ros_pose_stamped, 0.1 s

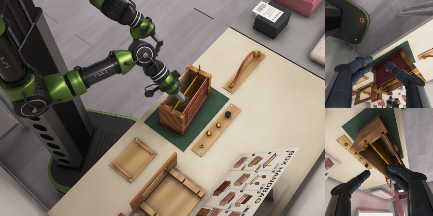R 446 6 977, 31 31 -90, -67 75 3, 38, tips 0 -28 146, 12 27 146, -12 27 146. L 294 160 955, 21 -20 -96, 91 40 12, 28, tips 0 23 145, 12 -22 146, -12 -22 146. Base. Camera 587 -662 2039, -15 48 -86, 97 23 -4
right_pose: {position: {x: 0.4461, y: 0.0058, z: 0.9765}, orientation: {x: -0.344, y: 0.912, z: 0.094, w: 0.204}}
right_gripper: {position: 0.0380}
right_thumb: {thumb_x: 0.0000, thumb_y: -0.0280, thumb_z: 0.1457}
right_index: {index_x: 0.0115, index_y: 0.0272, index_z: 0.1465}
right_middle: {middle_x: -0.0115, middle_y: 0.0270, middle_z: 0.1464}
left_pose: {position: {x: 0.2937, y: 0.1605, z: 0.9546}, orientation: {x: 0.549, y: 0.823, z: -0.024, w: 0.144}}
left_gripper: {position: 0.0279}
left_thumb: {thumb_x: 0.0000, thumb_y: 0.0231, thumb_z: 0.1449}
left_index: {index_x: 0.0115, index_y: -0.0219, index_z: 0.1463}
left_middle: {middle_x: -0.0115, middle_y: -0.0220, middle_z: 0.1465}
base: {forward: 0.0000, left: 0.0000, turn_left: 0.000}

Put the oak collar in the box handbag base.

right_pose: {position: {x: 0.4446, y: -0.0076, z: 0.9899}, orientation: {x: -0.206, y: 0.908, z: 0.149, w: 0.333}}
right_gripper: {position: 0.0381}
right_thumb: {thumb_x: 0.0000, thumb_y: -0.0281, thumb_z: 0.1457}
right_index: {index_x: 0.0115, index_y: 0.0274, index_z: 0.1471}
right_middle: {middle_x: -0.0115, middle_y: 0.0273, middle_z: 0.1471}
left_pose: {position: {x: 0.2943, y: 0.1610, z: 0.9542}, orientation: {x: 0.547, y: 0.824, z: -0.023, w: 0.145}}
left_thumb: {thumb_x: 0.0000, thumb_y: 0.0223, thumb_z: 0.1448}
left_index: {index_x: 0.0115, index_y: -0.0216, index_z: 0.1462}
left_middle: {middle_x: -0.0115, middle_y: -0.0223, middle_z: 0.1464}
